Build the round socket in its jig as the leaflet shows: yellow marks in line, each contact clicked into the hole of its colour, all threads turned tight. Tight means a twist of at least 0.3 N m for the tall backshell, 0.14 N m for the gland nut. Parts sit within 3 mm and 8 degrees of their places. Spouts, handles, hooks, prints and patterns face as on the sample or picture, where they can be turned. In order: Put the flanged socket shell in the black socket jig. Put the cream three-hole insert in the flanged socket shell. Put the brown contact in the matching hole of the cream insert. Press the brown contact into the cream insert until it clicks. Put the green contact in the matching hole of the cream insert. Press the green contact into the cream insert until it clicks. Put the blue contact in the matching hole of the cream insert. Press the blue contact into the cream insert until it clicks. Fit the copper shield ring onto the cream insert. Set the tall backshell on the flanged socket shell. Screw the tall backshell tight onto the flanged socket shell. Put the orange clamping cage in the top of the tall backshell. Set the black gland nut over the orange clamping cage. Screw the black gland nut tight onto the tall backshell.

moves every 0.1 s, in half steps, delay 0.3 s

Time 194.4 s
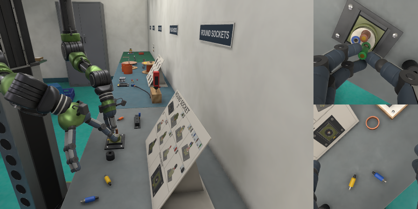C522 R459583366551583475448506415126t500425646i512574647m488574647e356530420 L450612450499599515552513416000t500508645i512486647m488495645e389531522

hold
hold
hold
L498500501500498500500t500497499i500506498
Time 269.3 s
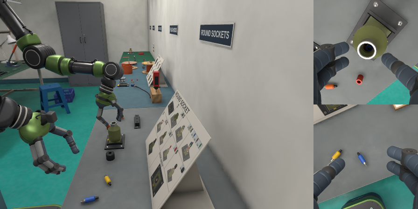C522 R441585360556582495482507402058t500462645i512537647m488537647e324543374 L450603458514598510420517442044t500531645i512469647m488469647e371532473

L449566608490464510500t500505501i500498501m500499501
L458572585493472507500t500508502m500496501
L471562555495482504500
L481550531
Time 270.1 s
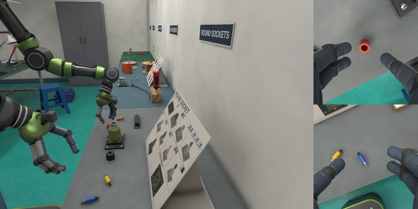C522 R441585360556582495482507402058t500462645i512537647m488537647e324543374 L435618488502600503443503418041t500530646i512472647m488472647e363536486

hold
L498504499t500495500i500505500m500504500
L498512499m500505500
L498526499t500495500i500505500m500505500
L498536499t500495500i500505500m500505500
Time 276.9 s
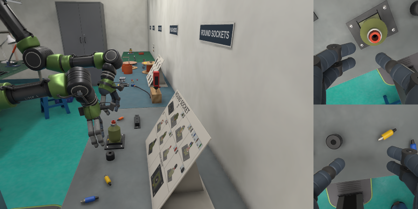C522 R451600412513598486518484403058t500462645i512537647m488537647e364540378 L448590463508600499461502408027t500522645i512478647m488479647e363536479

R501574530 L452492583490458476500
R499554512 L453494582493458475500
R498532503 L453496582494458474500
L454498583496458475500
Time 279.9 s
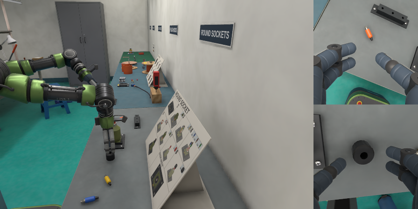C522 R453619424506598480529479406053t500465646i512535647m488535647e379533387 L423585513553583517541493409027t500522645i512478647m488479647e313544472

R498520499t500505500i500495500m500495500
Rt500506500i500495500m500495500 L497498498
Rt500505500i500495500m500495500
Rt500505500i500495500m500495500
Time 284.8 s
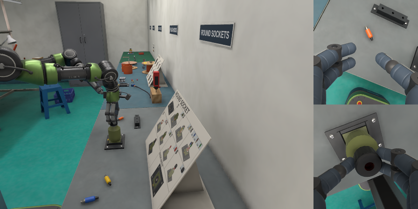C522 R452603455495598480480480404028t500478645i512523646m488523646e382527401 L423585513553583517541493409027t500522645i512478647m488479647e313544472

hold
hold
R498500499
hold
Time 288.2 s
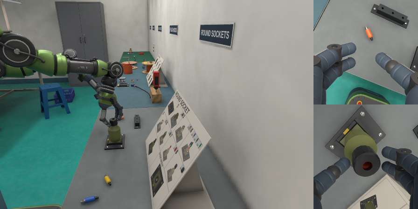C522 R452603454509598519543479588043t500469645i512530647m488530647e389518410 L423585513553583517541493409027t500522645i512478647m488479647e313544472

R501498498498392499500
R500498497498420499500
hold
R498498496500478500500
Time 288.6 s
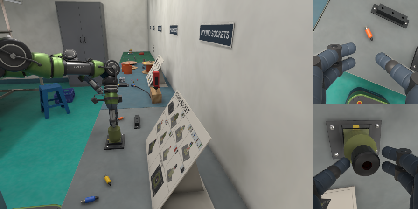C522 R452603455492598519465479591043t500469645i512530647m488530647e385522408 L423585513553583517541493409027t500522645i512478647m488479647e313544472

hold
hold
hold
R498500499t500503501i500496500m500496500
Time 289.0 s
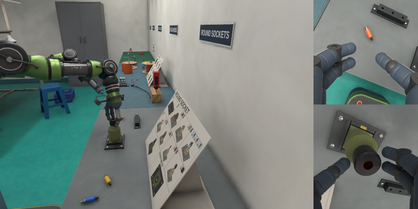C522 R453603454488598516442480579043t500469645i512530647m488530647e384523407 L423585513553583517541493409027t500522645i512478647m488479647e313544472

R498502499t500504501i500495500m500495500
Rt500504500i500495500m500495500
Rt500505500i500495500m500495500
R497498498t500506500i500495500m500495500
R497496498500504500500i500495500m500495500
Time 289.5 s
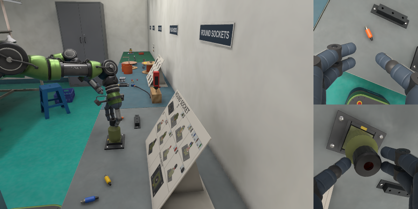C522 R453603454487598516441480578039t500471646i512528647m488527647e384523407 L423585513553583517541493409027t500522645i512478647m488479647e313544472

R497498498500526500500t500499500i500499500m500495500
R495498497500552500500t500507497i500495498m500495498
R495498497500588500500t500514495i500490497m500491497
R493498495500618500500t500520493i500487496m500488496
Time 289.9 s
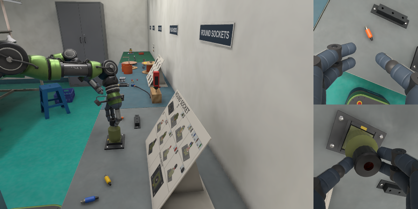C522 R453603454487598516442480579031t500475646i512524647m488523647e384523407 L423585513553583517541493409027t500522645i512478647m488479647e313544472

R494498498500636500500i500487496m500488496
R492498497500646500500
R494496498500648500500t500517494m500487496
R494498498500648500500
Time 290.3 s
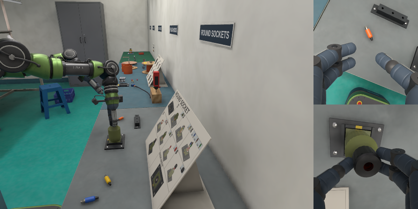C522 R452603454496598520485479597028t500477645i512522647m488521647e387520409 L423585513553583517541493409027t500522645i512478647m488479647e313544472

R494498501499648502500
R494496501499648502500
R496496502500650503500
R497498500502650501500
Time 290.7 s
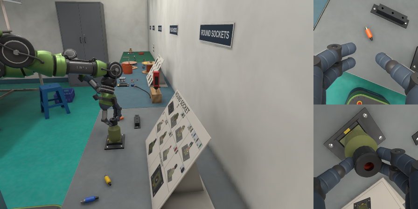C522 R452603454511598518551479583028t500477645i512522646m488521647e389518409 L423585513553583517541493409027t500522645i512478647m488479647e313544472

R497498500502650501500
R496498502500650500500
R498498503500650500500
R500498503502650501500
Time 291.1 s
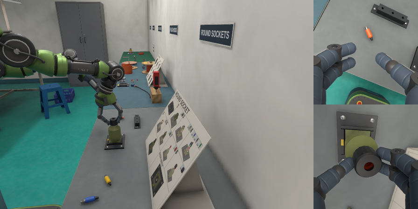C522 R452603455521598502597479510028t500477645i512522646m488521647e390518407 L423585513553583517541493409027t500522645i512478647m488479647e313544472

R500498503503648500500
R502498501503648500500
R500498500501648498500
R503498500500650500500
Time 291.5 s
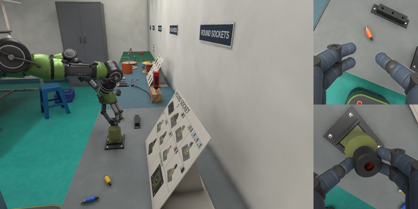C522 R452603455516598486573479435028t500477645i512522647m488521647e387522404 L423585513553583517541493409027t500522645i512478647m488479647e313544472

R501498498501650498500
R503498500503646500500
R501498498503628500500
R501496498501604498500
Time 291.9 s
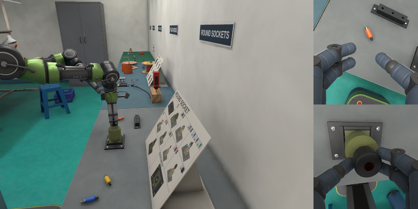C522 R452603455501598478503478402028t500477645i512522647m488521647e383526402 L423585513553583517541493409027t500522645i512478647m488479647e313544472

R500498500501568498500
hold
hold
hold
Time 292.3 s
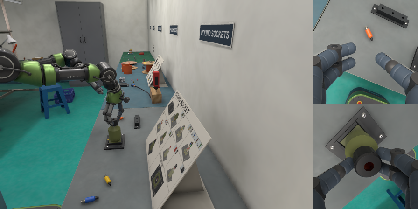C522 R453603455488598483445479419028t500477645i512522646m488521647e380528401 L423585513553583517541493409027t500522645i512478647m488479647e313544472

hold
hold
R500496497500498500500t500508498i500493498m500493498
Rt500499500i500499500m500499500
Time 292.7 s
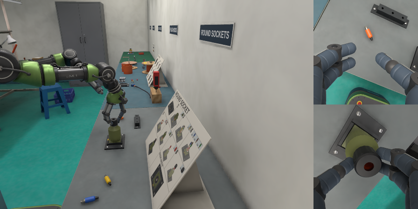C522 R453604455486598485433480428028t500477645i512523646m488521647e380528401 L423585513553583517541493409027t500522645i512478647m488479647e313544472

R500496497500496500500t500499500i500501500m500502500
R498498499500494500500t500498500i500503500m500503500
R497498498500474500500t500497500i500504500m500504500
R496498499500448500500t500495500i500505500m500507500
R494498498500412500500i500504500m500507500
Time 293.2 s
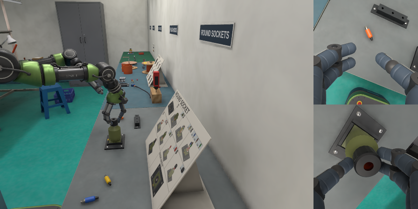C522 R453603455486598485434479428032t500475645i512524647m488523647e380528401 L423585513553583517541493409027t500522645i512478647m488479647e313544472

R493498500500382500500m500504500
R493498500500364500500m500501500
R494498501503354500500
R494498501503352500500
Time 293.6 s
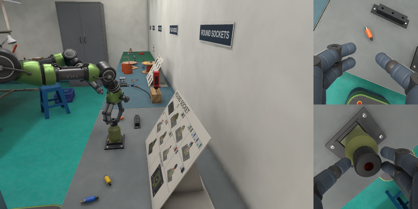C522 R452603455493598480467479408043t500470645i512529647m488530647e381527401 L423585513553583517541493409027t500522645i512478647m488479647e313544472

R494498498503352502500
R495498497502352501500
R495496497502352501500
R495498494502352501500
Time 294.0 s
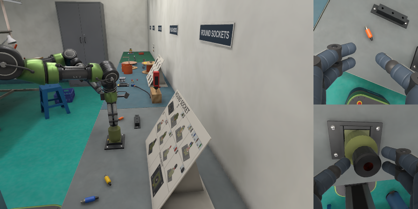C522 R452603455510598481543479412043t500470645i512530647m488530647e384525402 L423585513553583517541493409027t500522645i512478647m488479647e313544472

R495498497500352503500
R496498495499352502500
R496496495499352502500
R497496493499352502500
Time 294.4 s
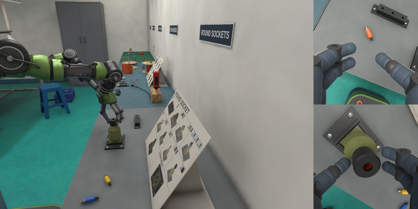C522 R452603455520598492590479462043t500470645i512530647m488530647e388522404 L423585513553583517541493409027t500522645i512478647m488479647e313544472

R497498493499352502500
R499496494499352502500
R499498494499350502500
R499496494499350502500
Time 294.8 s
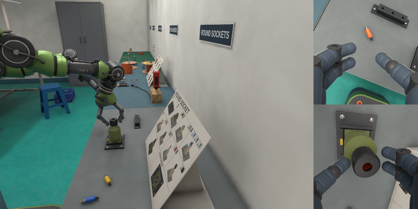C522 R452603455518598511585479548043t500470645i512530647m488530647e391517409 L423585513553583517541493409027t500522645i512478647m488479647e313544472

R501498496500350500500
R501498496498352499500
R502498497498356499500
R500498497498372499500
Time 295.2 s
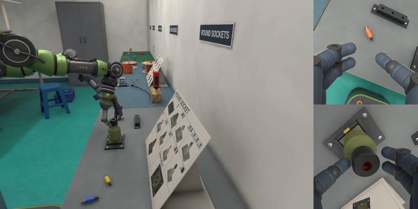C522 R452603454504598521523479595043t500470645i512530647m488530647e389518409 L423585513553583517541493409027t500522645i512478647m488479647e313544472

R500496497498396499500
R498498496498432499500
R500498497
hold
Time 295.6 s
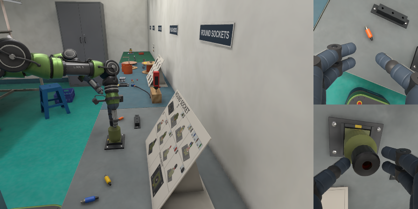C522 R452603454490598518454479587043t500470645i512530647m488530647e385522408 L423585513553583517541493409027t500522645i512478647m488479647e313544472

hold
hold
hold
R497500498t500505500i500494500m500494500
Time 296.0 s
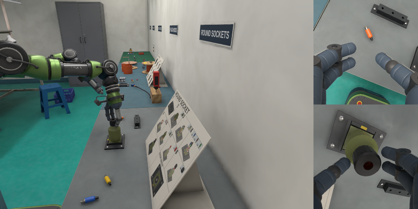C522 R453603454487598516441480579043t500470645i512530647m488530647e384523407 L423585513553583517541493409027t500522645i512478647m488479647e313544472

R497502498
Rm500494500
Rt500505500i500494500m500494500
R498498499t500499500i500494500m500494500
R498498499500504500500t500501500i500499500m500499500
R497498498500524500500t500507498i500495498m500495498
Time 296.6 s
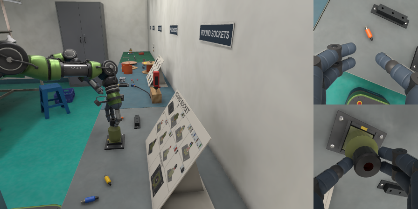C522 R453603454487598516442480579034t500474645i512525647m488525647e384523407 L423585513553583517541493409027t500522645i512478647m488479647e313544472

R497498498500552500500t500515496i500491497m500491497
R495498497500588500500t500519493i500487495m500487495
R495498497500618500500t500517494
R494498498500636500500t500517494i500486495m500486495
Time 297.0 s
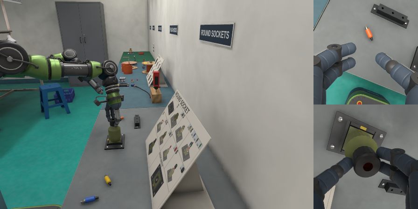C522 R452603454489598517450480584030t500475645i512523647m488522647e384522408 L423585513553583517541493409027t500522645i512478647m488479647e313544472

R492498497500644500500m500486496
R493496500500648500500i500486496
R493496500500650500500
R494496501500650500500
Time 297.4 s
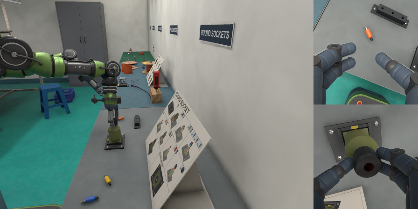C522 R452604454503598520514480597029t500476645i512522646m488522646e388518410 L423585513553583517541493409027t500522645i512478647m488479647e313544472

R494498501502648501500
R494498501502648501500
R497498500502648501500
R497498500502650501500
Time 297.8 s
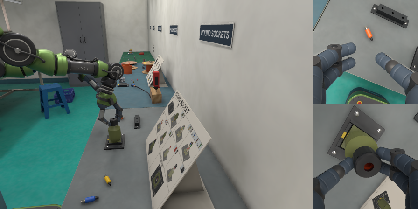C522 R452604455516598513574479564029t500476645i512522647m488522647e390517410 L423585513553583517541493409027t500522645i512478647m488479647e313544472

R499498502502650501500
R499498502502650501500
R499498502502650501500
R500498503500650500500
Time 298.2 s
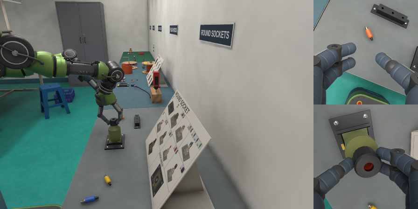C522 R452604455521598498597479490029t500476645i512522647m488522647e390518407 L423585513553583517541493409027t500522645i512478647m488479647e313544472

R502498501500650500500
R502498501501648498500
R503498500501648498500
R501498498501648498500
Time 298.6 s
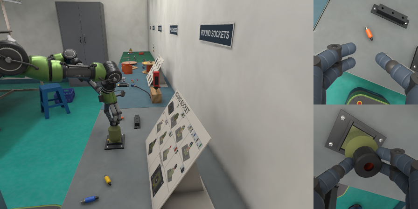C522 R452604455511598482550479416029t500476645i512522647m488522647e386523403 L423585513553583517541493409027t500522645i512478647m488479647e313544472

R501498498501646498500
R501498498503628500500
R501498498501604498500
R500498500501568498500
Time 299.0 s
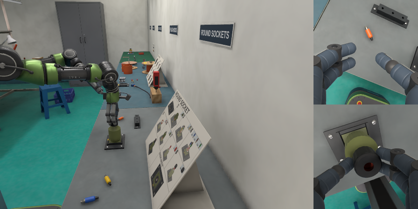C522 R452604455495598479474478406029t500476645i512522647m488522647e382527401 L423585513553583517541493409027t500522645i512478647m488479647e313544472

hold
hold
hold
hold
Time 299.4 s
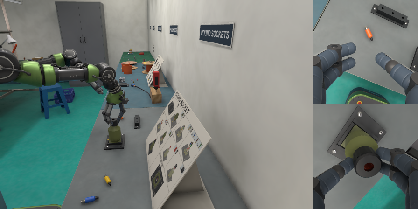C522 R453604455487598484436479426029t500476645i512522647m488522647e380528401 L423585513553583517541493409027t500522645i512478647m488479647e313544472

hold
Rt500508498i500493498m500493498
R498496499500498500500t500499500i500499500m500499500
Rt500498500i500501500m500501500
R498498499500494500500t500497500i500502500m500502500
R498498499500474500500t500497500i500504500m500504500
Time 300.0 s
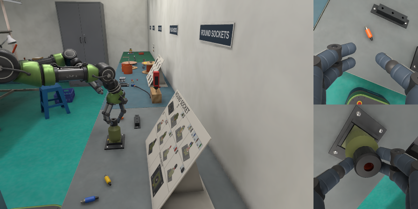C522 R453604455487598484433479428030t500475645i512523647m488523647e380528401 L423585513553583517541493409027t500522645i512478647m488479647e313544472

R497498498500446500500t500496500i500506499m500506499
R494498498500410500500
R494498498500382500500
R493498500502364501500i500501500m500501500
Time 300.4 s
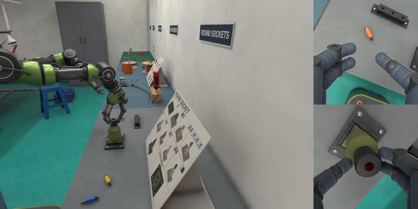C522 R453604455488598483442479421038t500472645i512527647m488527647e380528401 L423585513553583517541493409027t500522645i512478647m488479647e313544472

R494498501502356501500
R494498501503352500500
R494498498503352500500
R495498497502352501500
